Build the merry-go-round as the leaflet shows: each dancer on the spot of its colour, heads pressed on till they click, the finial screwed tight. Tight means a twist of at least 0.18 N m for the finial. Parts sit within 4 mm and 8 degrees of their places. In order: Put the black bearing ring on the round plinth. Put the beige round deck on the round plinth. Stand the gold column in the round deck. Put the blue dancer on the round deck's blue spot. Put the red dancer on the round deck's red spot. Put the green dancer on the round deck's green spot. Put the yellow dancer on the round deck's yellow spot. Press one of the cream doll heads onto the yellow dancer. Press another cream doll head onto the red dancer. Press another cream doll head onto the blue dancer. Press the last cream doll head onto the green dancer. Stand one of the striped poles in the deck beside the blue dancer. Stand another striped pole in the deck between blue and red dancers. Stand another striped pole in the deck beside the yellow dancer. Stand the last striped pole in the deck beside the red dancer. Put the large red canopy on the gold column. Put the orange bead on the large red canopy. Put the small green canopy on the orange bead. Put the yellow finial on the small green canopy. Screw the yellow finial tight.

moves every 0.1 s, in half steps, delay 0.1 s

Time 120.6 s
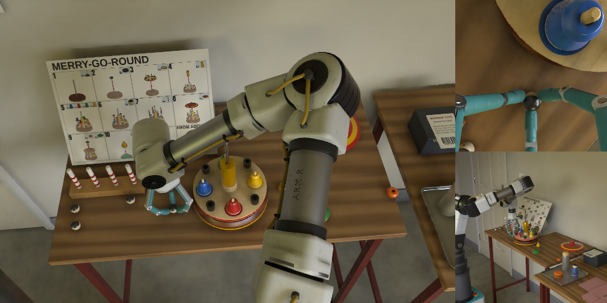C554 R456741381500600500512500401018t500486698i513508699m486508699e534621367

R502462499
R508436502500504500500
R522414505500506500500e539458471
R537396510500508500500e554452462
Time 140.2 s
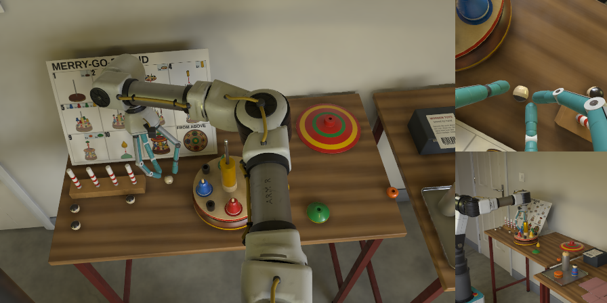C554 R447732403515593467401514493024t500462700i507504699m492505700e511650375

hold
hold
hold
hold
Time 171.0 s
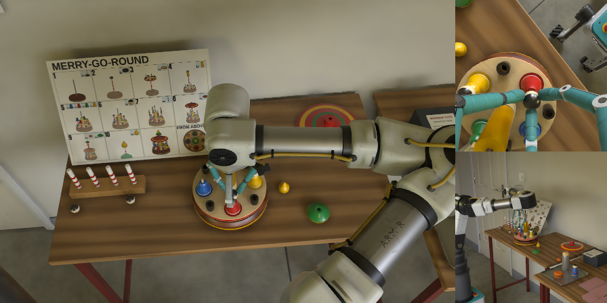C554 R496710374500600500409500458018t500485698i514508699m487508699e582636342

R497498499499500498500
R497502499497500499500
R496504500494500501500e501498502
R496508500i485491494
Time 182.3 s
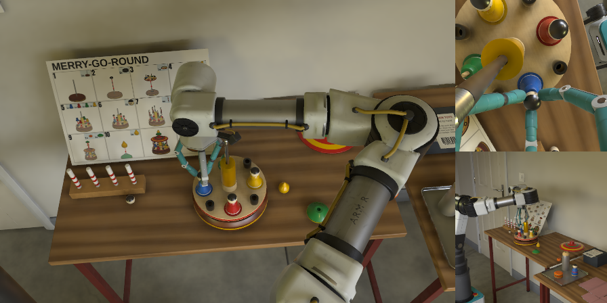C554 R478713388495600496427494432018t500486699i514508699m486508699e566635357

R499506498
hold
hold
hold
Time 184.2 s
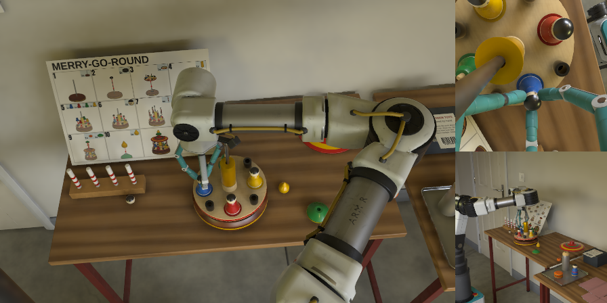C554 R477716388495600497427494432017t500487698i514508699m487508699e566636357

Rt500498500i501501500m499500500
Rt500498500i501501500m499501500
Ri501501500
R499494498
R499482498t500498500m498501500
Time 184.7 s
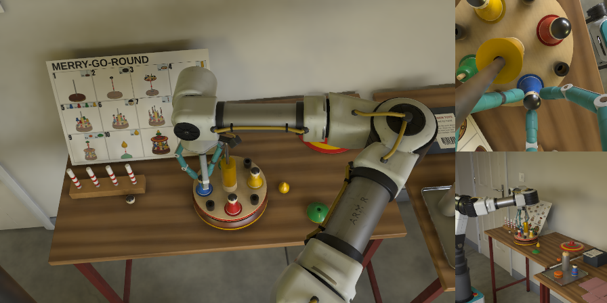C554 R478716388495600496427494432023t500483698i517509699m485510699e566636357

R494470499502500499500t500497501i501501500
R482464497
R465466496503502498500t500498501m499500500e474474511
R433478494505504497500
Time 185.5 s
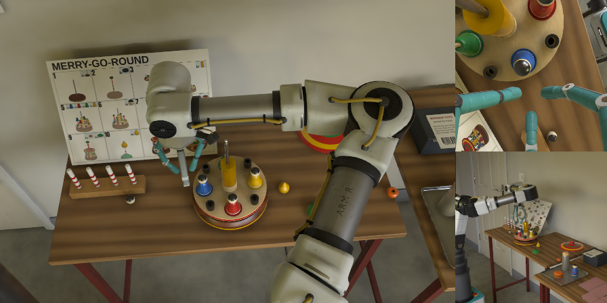C554 R465711388498600500425498434029t500479700i518510699m482510699e554631363

R365542491510506494500e369504543
R368550492511508495500e369510536
R374560490510508496500
R389572491510506496500
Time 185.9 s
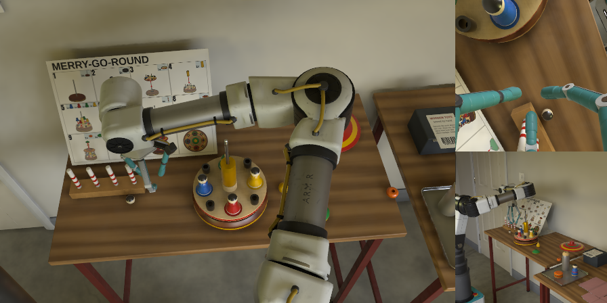C554 R445717388502600505423504437029t500479700i518510699m482510699e533631370

R404576493510506496500
R433570494508504498500
R459558495506504499500
R479538496504502500500
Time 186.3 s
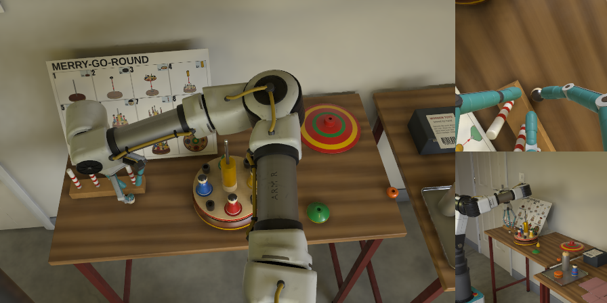C554 R429728388505599509421509440029t500479700i518510699m482511699e515637374

hold
hold
hold
hold
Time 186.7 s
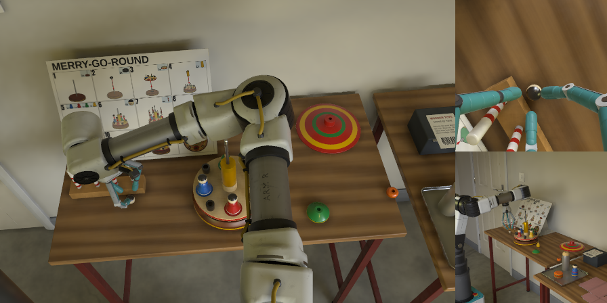C554 R427733388505599511420511441029t500479700i518510699m482511699e512639374

hold
R501516497
R500532496
R500542496e497520502
R499538498
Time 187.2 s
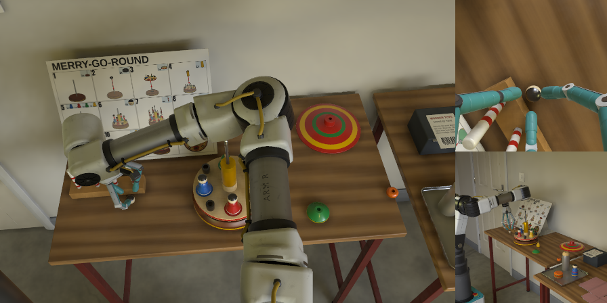C554 R427735387505599511420510441029t500479700i518510699m482511699e512641375

R499526498
hold
hold
hold
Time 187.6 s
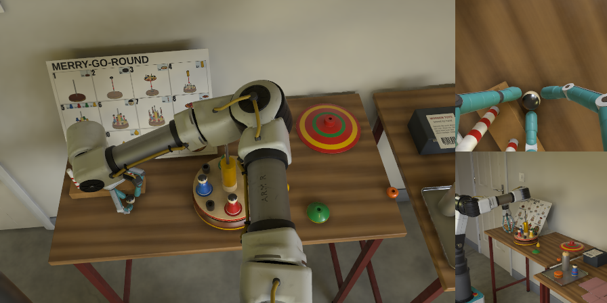C554 R427740387505599511420510441029t500479700i518510699m482511699e511643375

hold
Rt500503500i498499500m502499500
Rt500505500i496498500m504498500
Rt500505500m504498500
Rt500505500i496498500m504498500
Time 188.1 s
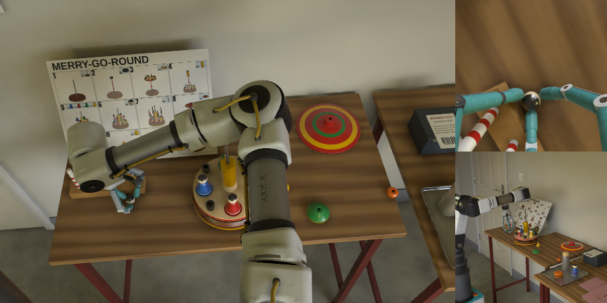C554 R427740387505599511420510441022t500483700i515509699m485509699e511643375

Rt500501500i499499500m501499500
Rt500506498i493496498m506496498
Rt500510496i488493495m512492495
Rt500513495i484491493m516490493
R499496498i485491494
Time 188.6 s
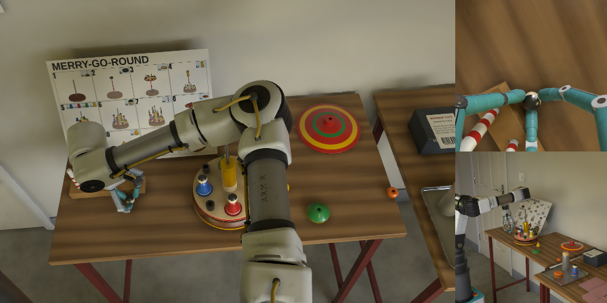C554 R427740387505599511420510441018t500485699i514508699m486509699e511643375

R499482498t500511496
R501464497500496500500
R504430502500488500500
R509400506500482500500
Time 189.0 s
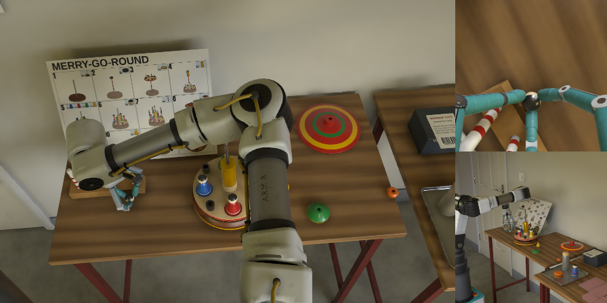C554 R427738388505599511421511440018t500486699i513508699m486509699e512642375

R518376517500474500500e538436489
R531364528500470500500e547432485
R547364542500468500500e560436482
R562370551499468498500
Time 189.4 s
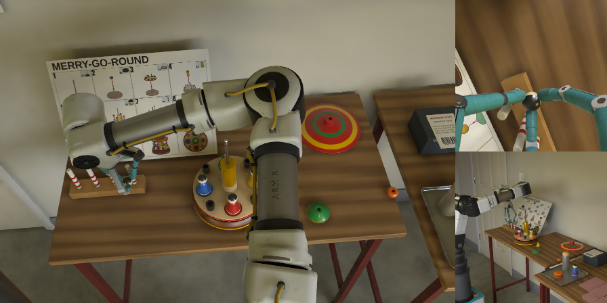C554 R430719391503599512430510430018t500486699i513508699m486509699e517633373

R578382558499468498500
R594396562499468498500
R610412561500468500500e599480474
R622426557502468499500e609490468
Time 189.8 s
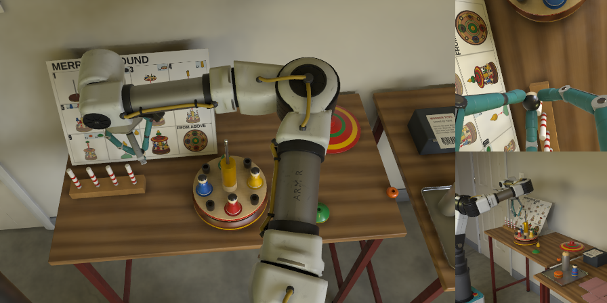C554 R442701400501599512443510418018t500486699i513508699m486509699e529626370

R634444547502468499500e612496464
R641462535502468499500e619512460
R647480522499468498500e625520451
R651498508499468498500e626532446
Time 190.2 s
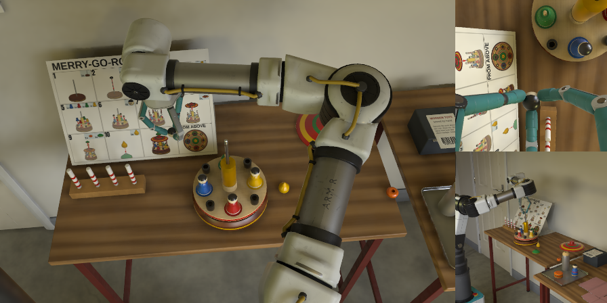C554 R464693408499599512458511410018t500486699i513508699m486509699e547624364

R643522496499470498500e622540442
R629544489501470497500e612546438
R597564485501476497500
R560576487499480498500
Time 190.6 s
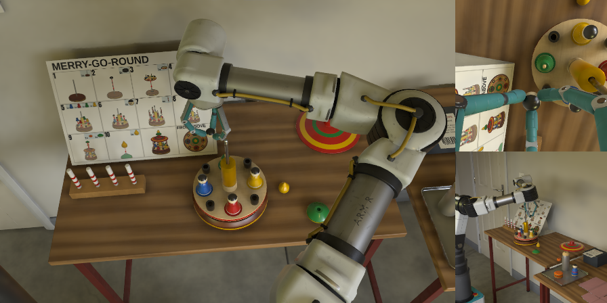C554 R486697408497599512474511404018t500486699i513508699m486509699e566630355

R530576491
R511568495
R502544496502498499500
hold
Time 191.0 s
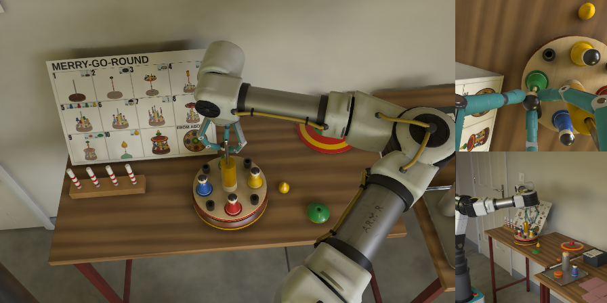C554 R491708406496599511480510402018t500486699i513508699m486509699e573636352

hold
hold
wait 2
R499498498
R500502500497500502500
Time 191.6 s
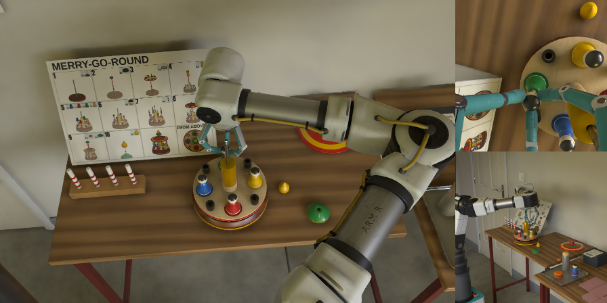C554 R492710406497599512481511403018t500486699i513508699m486509699e573638352

R500506500494500501500
R499508503492500502500
R498510501492500502500
R498510501
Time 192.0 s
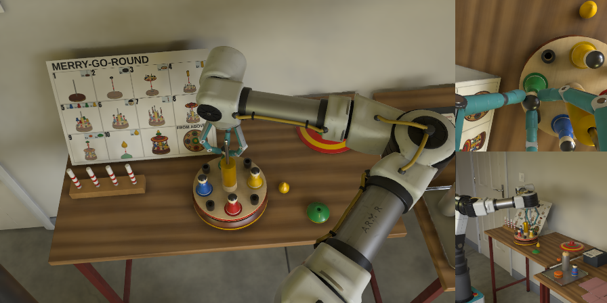C554 R492711406496599509480508402018t500486699i513508699m486509699e573638352

R499510498497500499500
R499510498
R498510497
hold
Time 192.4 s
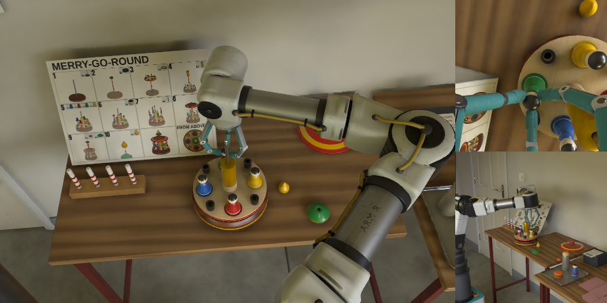C554 R492713407495600507480506402018t500486699i513508699m486509699e573639353

Rt500510497i485492494
hold
hold
R499502498t500518494i476488490m524485489
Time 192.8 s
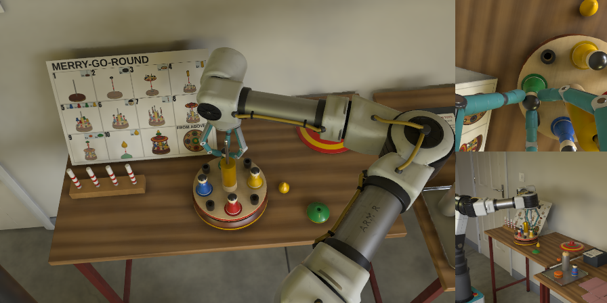C554 R492714407496600507480506402018t500485699i513508699m486508699e572639353

R499506498t500526489i467482483m534480482
R500510500i466481483m535480482
R498512501m535479482
R498514501
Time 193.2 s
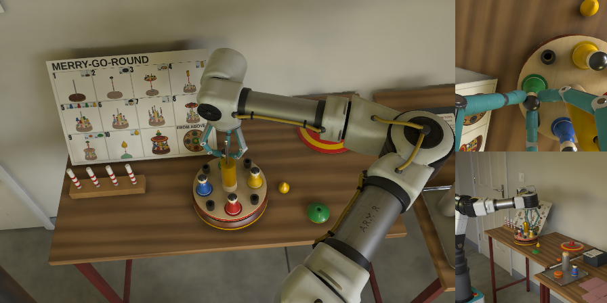C554 R492715407496600507480506402016t500487698i512508698m487509699e572640353

R498516501t500524491m534478482e502500499
R498516501e500502500
hold
hold
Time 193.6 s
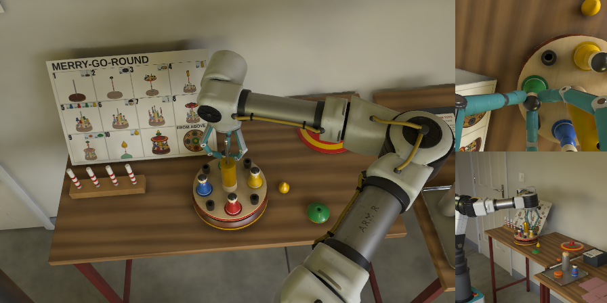C554 R492716407496600507480506402016t500487698i512509698m487509699e572640353

hold
R498498497t500512496i482489493m518489493
R500492496t500500501i499500500m500500501
R499490494t500499500i501500500m499500500
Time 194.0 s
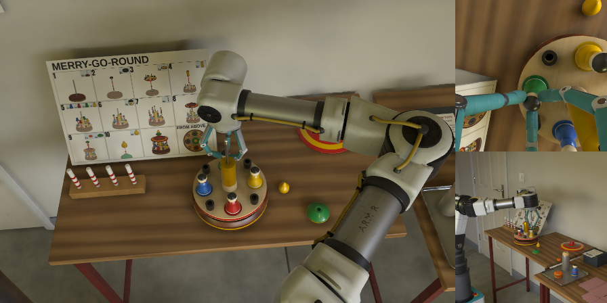C554 R492716407496600507480506402017t500487698i513509698m487509699e572639353

Rt500499500i501501500m499501500
Rt500499499i501501499m499501499
Rt500498500i501501500m498501500
R499496498t500494500i504502500m496502500
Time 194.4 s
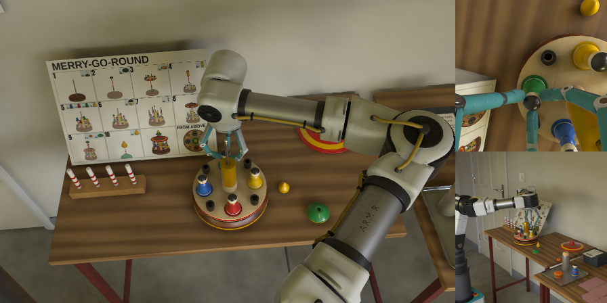C554 R492716407496600507480506402022t500484698i515510699m484510699e572639353

R499494498t500494501i505502501
R499482498t500495501i504501501
R494466499500498500500m498500501
R476454507500494500500m499499500
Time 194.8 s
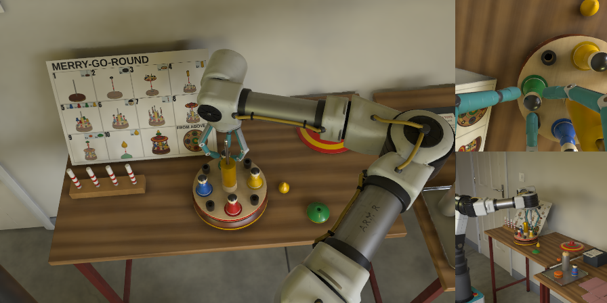C554 R492715407496600507480506402033t500478699i520512699m481512699e572639353

R451450516499492498500
R414456525496488498500
R384462529496484498500e394470560
R360472525496482498500
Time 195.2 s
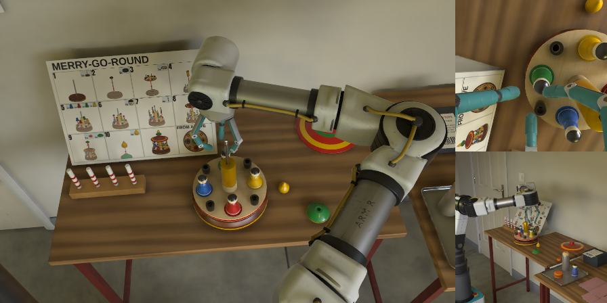C554 R486708409496600506484505401034t500477699i520512700m480511699e567636356

R351478517498482497500
R347488500498482497500
R348496485498480497500e372492544
R350502466498480497500e374494535
